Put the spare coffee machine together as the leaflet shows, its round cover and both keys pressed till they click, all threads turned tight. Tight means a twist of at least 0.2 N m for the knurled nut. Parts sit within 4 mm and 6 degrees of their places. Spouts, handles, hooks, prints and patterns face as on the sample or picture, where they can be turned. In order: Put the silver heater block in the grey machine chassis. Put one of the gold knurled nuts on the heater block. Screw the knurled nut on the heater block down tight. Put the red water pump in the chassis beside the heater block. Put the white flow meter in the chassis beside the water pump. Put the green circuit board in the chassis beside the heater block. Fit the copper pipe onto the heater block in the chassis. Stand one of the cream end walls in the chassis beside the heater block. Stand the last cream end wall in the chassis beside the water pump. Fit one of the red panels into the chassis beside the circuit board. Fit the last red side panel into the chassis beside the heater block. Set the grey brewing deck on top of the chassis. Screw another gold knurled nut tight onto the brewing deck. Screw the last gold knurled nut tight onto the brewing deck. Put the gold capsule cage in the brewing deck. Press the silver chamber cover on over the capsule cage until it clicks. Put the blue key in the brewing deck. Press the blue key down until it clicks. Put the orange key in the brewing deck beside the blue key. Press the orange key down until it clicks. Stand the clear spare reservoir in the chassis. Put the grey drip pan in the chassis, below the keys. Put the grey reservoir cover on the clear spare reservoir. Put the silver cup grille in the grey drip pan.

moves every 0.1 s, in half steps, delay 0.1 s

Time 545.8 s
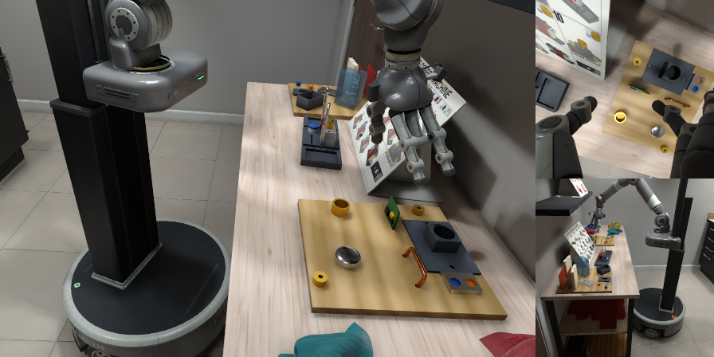C534 R575594419520598503525498403095t500440676i530625657m500558678r470624657e488479466

R525564455499540493500
R511582480499518496500
R503570495
R500546503499500498500
R498522504
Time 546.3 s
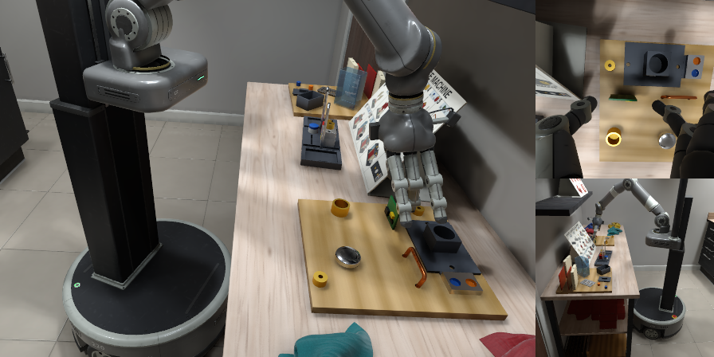C534 R580611411524597498500498400095t500440676i530625657m500558678r470624657e498489462

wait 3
R500500500
hold
hold
R499510498t500509499m500491500
R499522498500502500500t500512499m500487500
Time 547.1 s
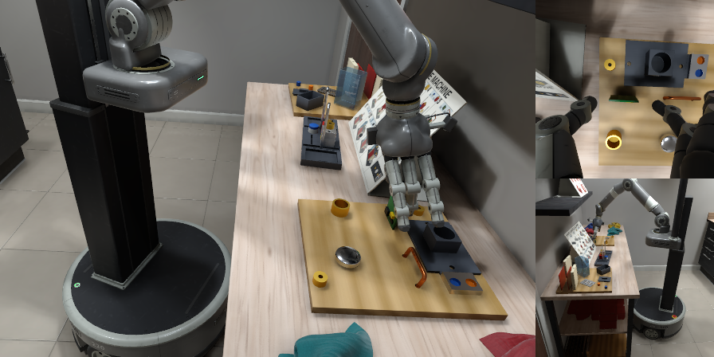C534 R580613411524597498500497400095t500440676i530625657m500558678r470624657e498489462

R499528498m500487500
R498528501t500511500m500488500
R498526501t500511500m500488500
R500522500t500511500m500488500
R500512500t500510500m500495500
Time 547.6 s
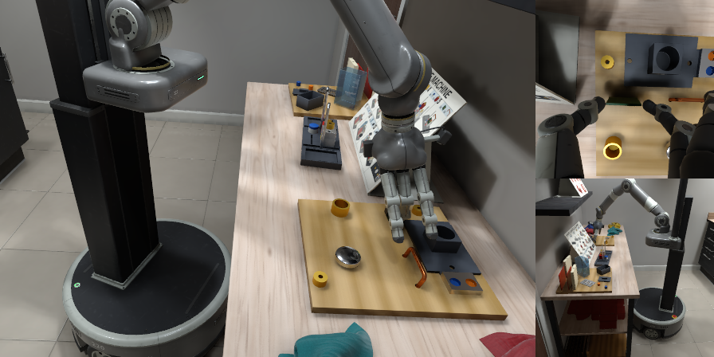C534 R580620411524597497499498400061t500456676i530625657m500540678r470624657e501493461

Rt500505500i500499501m500492499
Rt500517496i500494505m500473492r500495504
Rt500528492i500493506m500456483r500493506
Rt500532489i500492506m500451479r500492506
Rt500534489i500492506m500451479r500492506
